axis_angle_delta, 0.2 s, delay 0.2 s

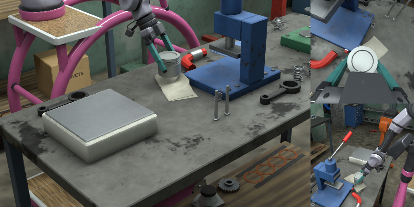R 87 510 75, -18 49 -86, 94 34 0, 76. Camera 1138 1729 756, -56 -69 -46, -77 64 -3

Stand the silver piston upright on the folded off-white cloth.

position: 0.0 0.0 -1.0; gripper: 6.6
